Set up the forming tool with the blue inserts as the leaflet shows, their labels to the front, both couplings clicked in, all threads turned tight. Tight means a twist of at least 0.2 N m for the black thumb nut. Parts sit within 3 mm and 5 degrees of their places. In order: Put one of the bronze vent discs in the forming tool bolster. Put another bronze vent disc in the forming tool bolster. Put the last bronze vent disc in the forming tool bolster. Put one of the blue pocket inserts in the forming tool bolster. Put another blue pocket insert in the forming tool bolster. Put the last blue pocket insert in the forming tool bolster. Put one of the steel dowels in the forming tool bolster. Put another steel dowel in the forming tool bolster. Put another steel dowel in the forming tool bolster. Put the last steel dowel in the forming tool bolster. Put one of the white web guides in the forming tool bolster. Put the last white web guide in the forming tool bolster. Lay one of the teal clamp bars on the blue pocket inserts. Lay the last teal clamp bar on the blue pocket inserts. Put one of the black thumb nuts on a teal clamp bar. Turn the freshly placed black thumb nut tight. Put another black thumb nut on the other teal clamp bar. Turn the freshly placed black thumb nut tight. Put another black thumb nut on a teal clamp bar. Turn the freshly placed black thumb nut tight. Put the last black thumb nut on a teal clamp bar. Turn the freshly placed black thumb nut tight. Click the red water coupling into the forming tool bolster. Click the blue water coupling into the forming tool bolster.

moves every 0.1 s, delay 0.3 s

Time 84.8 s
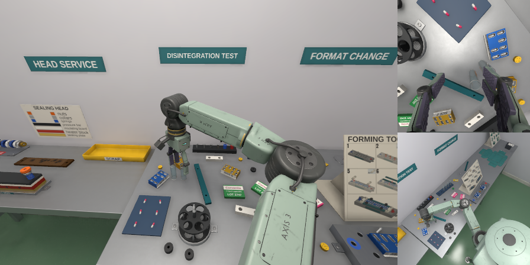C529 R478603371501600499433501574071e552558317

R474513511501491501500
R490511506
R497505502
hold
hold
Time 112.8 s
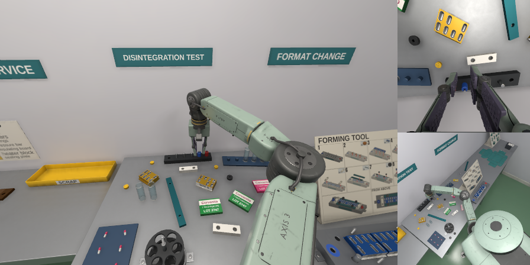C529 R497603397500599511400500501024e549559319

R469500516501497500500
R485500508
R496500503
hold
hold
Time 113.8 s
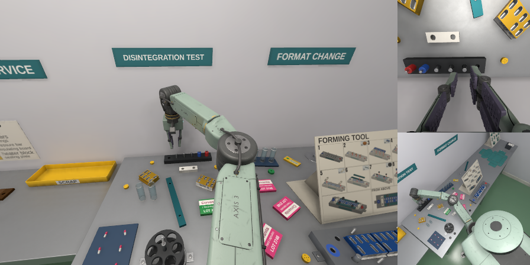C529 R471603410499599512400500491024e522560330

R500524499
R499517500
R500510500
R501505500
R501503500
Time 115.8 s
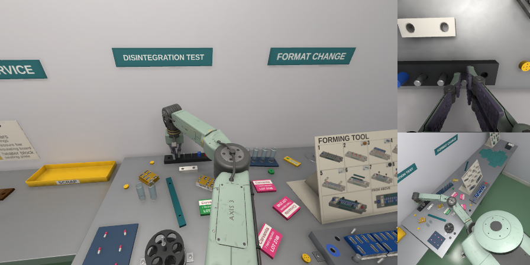C529 R471623414499599512400500491009e522570332

R515453478499505500500
R532465470499509500500
R546481463499511501500
R555494460499513501500
R558498459499515500500
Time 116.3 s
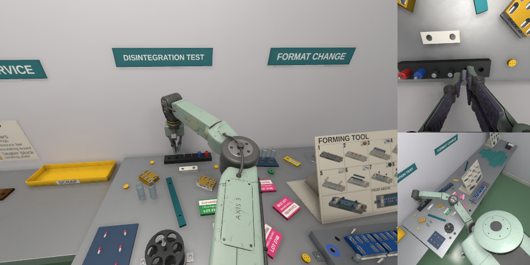C529 R473610410499599513400500493009e527562330

R556500459499517500500
R557501458499518500500
R558501458499518500500
R557501459498519500500
R557501459498519500500
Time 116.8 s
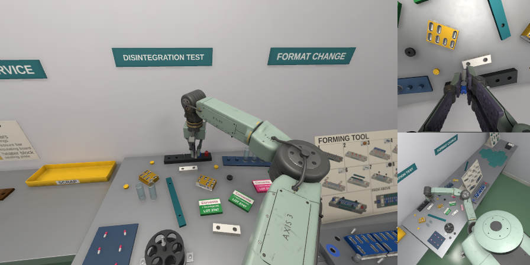C529 R499603390502599513402500517009e556557314

R558500459499520500500
R558500459499520500500
R557500459499521500500
R558501458499521500500
R557501458499520500500
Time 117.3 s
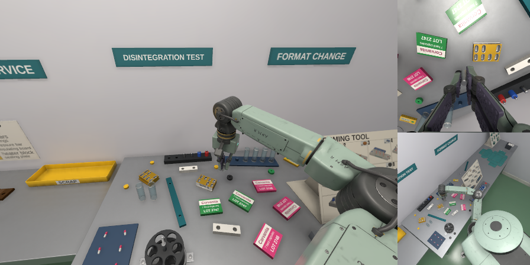C529 R528603369506599511412500548009e577555289

R557500459499519500500
R556500460500518500500
R556500460500518500500
R556500460499517500500
R557500459499517500500
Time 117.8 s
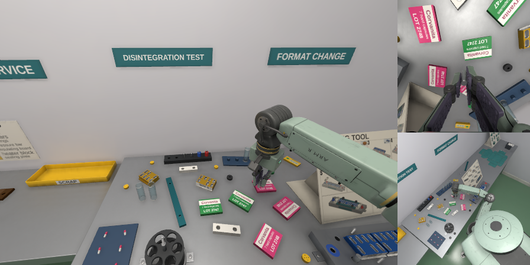C529 R554603350509599509432500573009e588556261

R556500459500516499500
R554500461500514499500
R550500463499512499500
R540500471499509500500
R529500479500506500500
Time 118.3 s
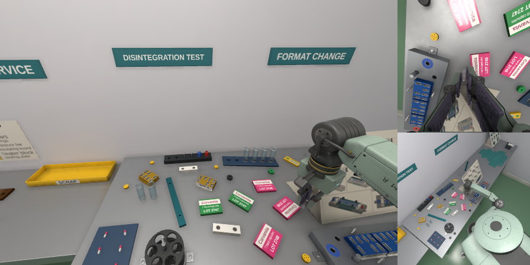C529 R586603327511599505460499591009e590558236

R516500489
hold
hold
hold
hold
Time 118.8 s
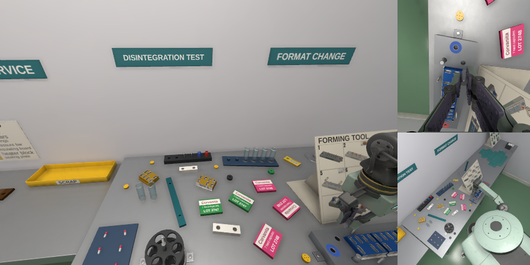C529 R604603314511599504473499596009e588560224

R500513500
R500526500
R500530500
R500525500
R500517500
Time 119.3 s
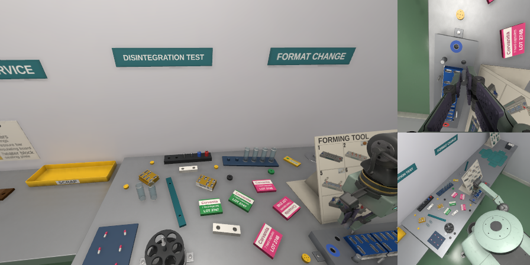C529 R604603314512599504473500596009e588561224

R500512499
R500508500
R500506500
R500504500
R500501500
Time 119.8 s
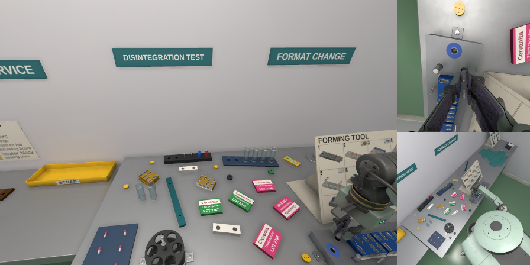C529 R604616314512599504473500596009e589567223

hold
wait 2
R500504500
R500508500
R500513500
R500515500
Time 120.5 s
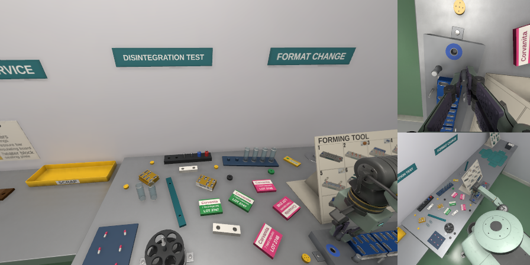C529 R604618314512599504473500596009e589567223

R500515500
R500515500
R500515500
R500517500499500500500
hold
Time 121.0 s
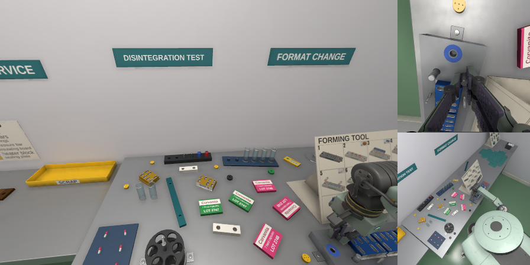C529 R605621314512599504473499596009e590569222

hold
R500509501
R500502501498500499510
R500500501
hold
R500500500
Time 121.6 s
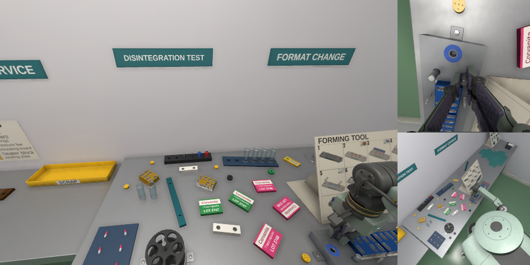C529 R605621314511599504473499596009e590570222

hold
hold
R496486499
R491470499500500500505
R483457503500498500500
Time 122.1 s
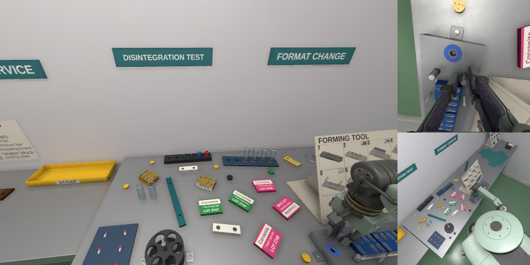C529 R604621314512599503473500596019e590569223

R474457510500495500500
R461470524500491500500
R450486537500487500500
R446498544500484501500
R445501547500483501500
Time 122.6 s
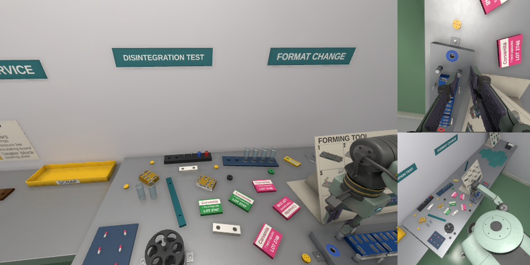C529 R596604317512599504469500595024e588561224

R446501546500482500500
R447500544500481500500
R446500544500480501500
R445500545501479501500
R446501545501479500500
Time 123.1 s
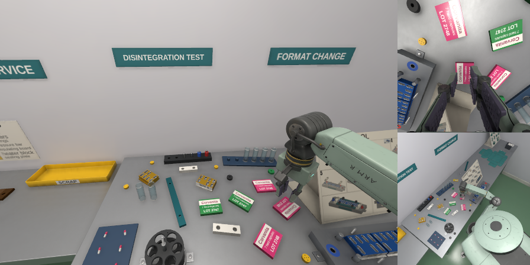C529 R571603337511599506446501584024e589557247

R447501545501479500500
R446500545500478500500
R445500546500478501500
R446500545501479501500
R447500545501479501500
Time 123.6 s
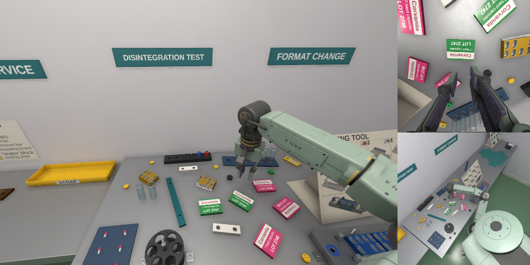C529 R541603362507599510417501556024e583556276

R447501545501480500500
R446501545501481500500
R445500546501481500500
R447500544501483500500
R448500544501485500500
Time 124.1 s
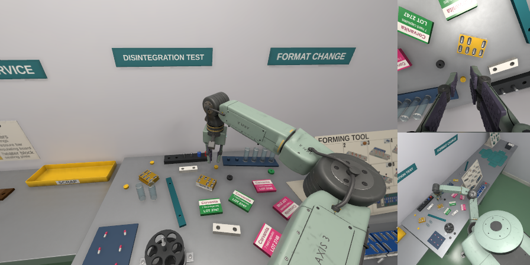C529 R516603382503599511403500525024e567557304

R454501540501487500500
R461500533502490500500
R472500525502493500500
R487500514
hold
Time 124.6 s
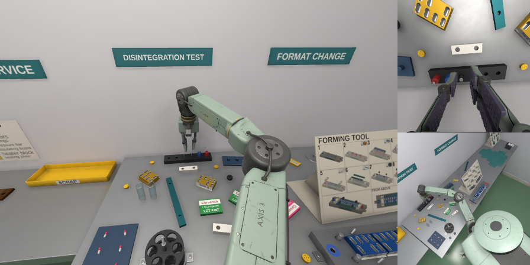C529 R489603404500599511400500497024e539559324

hold
R501500500
R500502502
R498511509
R498523516
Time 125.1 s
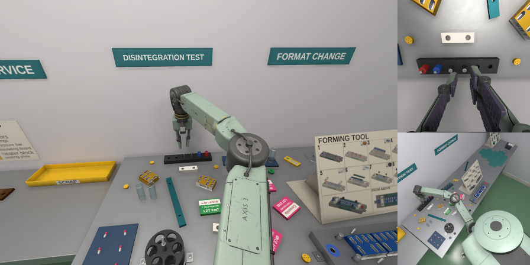C529 R481603411499599512400500490024e529560328

R498533514
R499536506
R500531501
R501525499
R500516500
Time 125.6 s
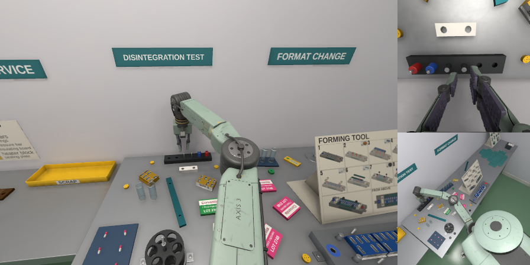C529 R481613415499599512400500490024e525564330

R500511500
R500506500
hold
hold
R500500500
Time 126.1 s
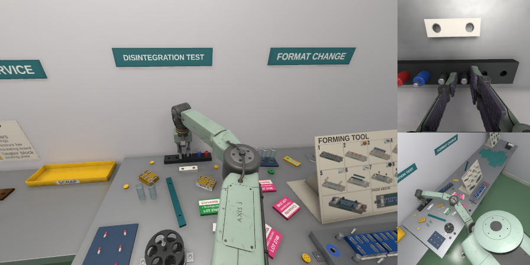C529 R481623415499599512400500490024e528570331

R500500500500500500476
hold
hold
hold
hold
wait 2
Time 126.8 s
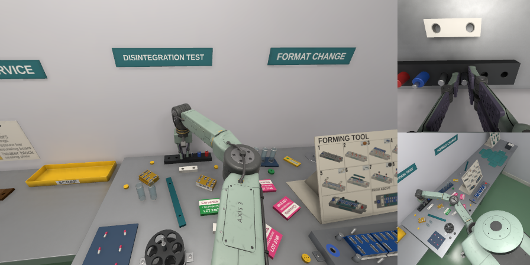C529 R481623415499599512400500490012e528570331

hold
hold
hold
R500485498
R500469495
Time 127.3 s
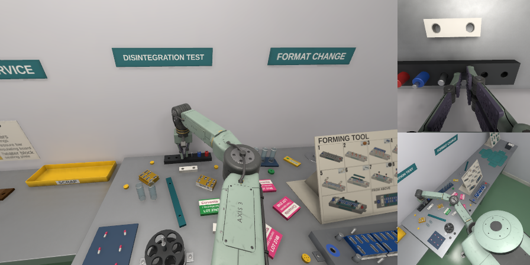C529 R481623415499599512400500490009e528570331

R502450492500503500500
R507443488500506500500
R520444480500510500500
R534455471499514500500
R547471465499517500500
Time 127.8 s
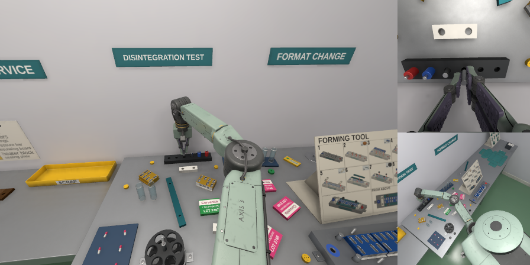C529 R481613414499599513400500492009e528565330

R554485464499518500500
R559495462499520500500
R560499461499522501500
R559501461499522501500
R559501462499523500500
